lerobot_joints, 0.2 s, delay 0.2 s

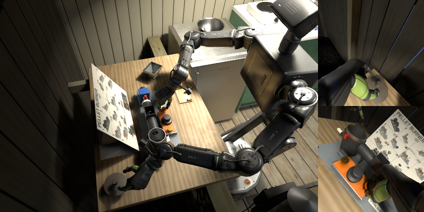R joints 73 31 -84 101 47 -66 52, 528 -51 69, 0 -2 -100, 92 39 -1, 12, tips 16 28 124, 16 65 125, 7 45 63, -10 43 56, -22 42 51. L joints 69 35 -74 61 20 -53 134, 756 326 110, 72 -26 -65, -33 -94 2, 35, tips 15 -12 124, 15 -81 125, 6 -44 74, -10 -40 66, -21 -39 60. Torso joints 464. Base. Camera 651 668 970, -8 -63 -77, -99 14 0
{"right_j1.pos": 73.0, "right_j2.pos": 31.4, "right_j3.pos": -83.8, "right_j4.pos": 100.7, "right_j5.pos": 46.9, "right_j6.pos": -66.0, "right_j7.pos": 51.5, "right_grip.pos": 12, "right_thumb_x.pos": 16.2, "right_thumb_y.pos": 28.2, "right_thumb_z.pos": 124.2, "right_index_x.pos": 15.9, "right_index_y.pos": 64.7, "right_index_z.pos": 125.5, "right_middle_x.pos": 6.5, "right_middle_y.pos": 44.9, "right_middle_z.pos": 62.7, "right_ring_x.pos": -10.2, "right_ring_y.pos": 43.4, "right_ring_z.pos": 55.5, "right_little_x.pos": -22.0, "right_little_y.pos": 41.7, "right_little_z.pos": 50.6, "left_j1.pos": 69.1, "left_j2.pos": 34.8, "left_j3.pos": -74.1, "left_j4.pos": 60.8, "left_j5.pos": 19.5, "left_j6.pos": -52.8, "left_j7.pos": 134.4, "left_grip.pos": 37, "left_thumb_x.pos": 14.8, "left_thumb_y.pos": -12.3, "left_thumb_z.pos": 124.3, "left_index_x.pos": 15.1, "left_index_y.pos": -81.4, "left_index_z.pos": 125.3, "left_middle_x.pos": 6.5, "left_middle_y.pos": -43.6, "left_middle_z.pos": 73.9, "left_ring_x.pos": -9.8, "left_ring_y.pos": -40.5, "left_ring_z.pos": 65.9, "left_little_x.pos": -21.0, "left_little_y.pos": -38.8, "left_little_z.pos": 59.7, "t1.pos": 464.1, "forward.pos": 0.0, "left.pos": 0.0, "turn_left.pos": 0.0}

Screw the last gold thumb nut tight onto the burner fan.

{"right_j1.pos": 72.6, "right_j2.pos": 31.3, "right_j3.pos": -83.7, "right_j4.pos": 100.3, "right_j5.pos": 46.7, "right_j6.pos": -65.7, "right_j7.pos": 51.3, "right_grip.pos": 0, "right_thumb_x.pos": 18.0, "right_thumb_y.pos": 45.2, "right_thumb_z.pos": 119.2, "right_index_x.pos": 18.1, "right_index_y.pos": 47.8, "right_index_z.pos": 120.3, "right_middle_x.pos": 6.5, "right_middle_y.pos": 45.0, "right_middle_z.pos": 63.5, "right_ring_x.pos": -10.3, "right_ring_y.pos": 43.7, "right_ring_z.pos": 55.3, "right_little_x.pos": -21.5, "right_little_y.pos": 41.7, "right_little_z.pos": 50.5, "left_j1.pos": 69.1, "left_j2.pos": 34.7, "left_j3.pos": -74.1, "left_j4.pos": 60.5, "left_j5.pos": 19.6, "left_j6.pos": -52.7, "left_j7.pos": 134.4, "left_grip.pos": 36, "left_thumb_x.pos": 14.8, "left_thumb_y.pos": -12.1, "left_thumb_z.pos": 124.3, "left_index_x.pos": 15.2, "left_index_y.pos": -81.2, "left_index_z.pos": 125.3, "left_middle_x.pos": 6.5, "left_middle_y.pos": -43.4, "left_middle_z.pos": 73.5, "left_ring_x.pos": -9.9, "left_ring_y.pos": -40.6, "left_ring_z.pos": 65.6, "left_little_x.pos": -20.7, "left_little_y.pos": -38.7, "left_little_z.pos": 59.7, "t1.pos": 464.1, "forward.pos": 0.0, "left.pos": 0.0, "turn_left.pos": 0.0}
